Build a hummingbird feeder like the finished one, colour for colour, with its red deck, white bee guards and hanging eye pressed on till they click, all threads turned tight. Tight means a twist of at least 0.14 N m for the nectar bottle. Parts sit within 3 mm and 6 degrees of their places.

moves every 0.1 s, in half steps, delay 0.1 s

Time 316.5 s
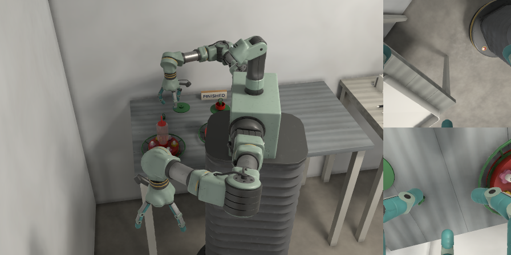C537 R469798693500600499437500422069t500458647i537521646m464522646e536736711 L471758470500600500511500599142t500582647i571459647m429459647e528691429

R531562623500488500500
R531562623500488500500
R531564623502488501500
R530562622502490501500
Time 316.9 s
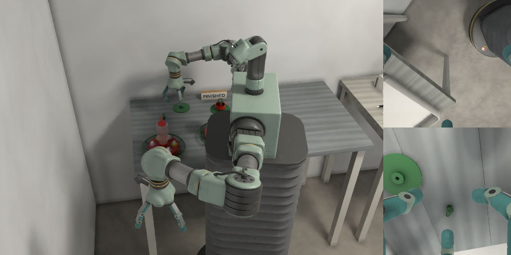C537 R473808713500600499442499418069t500458647i537521646m464522646e542735712 L471758470500600500511500599142t500582647i571459647m429459647e528691429

R529558613503490500500
R527550599503490500500
R521538574
R514524551502494501500
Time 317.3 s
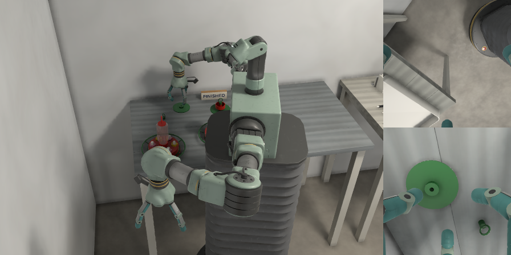C537 R478818731500600500447500415069t500458647i537521646m464522646e542738711 L471758470500600500511500599142t500582647i571459647m429459647e528691429

R508512526
hold
hold
hold
